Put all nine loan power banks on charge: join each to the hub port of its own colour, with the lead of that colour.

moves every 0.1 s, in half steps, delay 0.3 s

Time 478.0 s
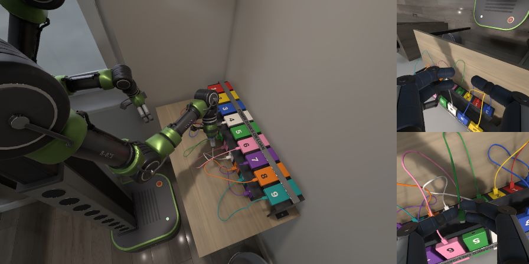C555 R519691377506599510482491598006t500484628i512504631m488510630e461628320 L442678392541581458471555579025t500522629i512479630m488479631e342613378

R547522517501488502500
R528514509
R511506503502496499500
hold
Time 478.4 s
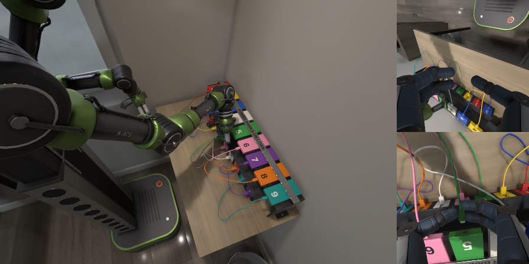C555 R531696382499600502470498595006t500484628i512504631m488510630e473618333 L442679392541581458471555578025t500522629i512479630m488479631e342613378

hold
hold
hold
hold
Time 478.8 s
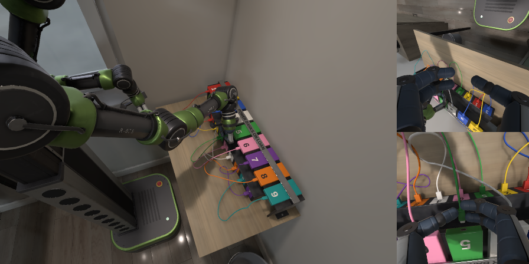C555 R533697382499600503468497595006t500484628i512504631m488510630e474617334 L442678392541581458471555578025t500522629i512479630m488479631e342613377

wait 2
R504496499
R508492500502498501500
R511492503
R511496503
R509498502
R508498500
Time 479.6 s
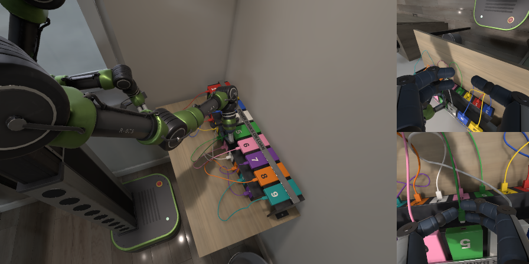C555 R534696383498600504468496595006t500484628i512504631m488510630e475616334 L442678392541581458471555578025t500522629i512479630m488479631e342613377

R506500500
R506502500
R504500501
R504500501
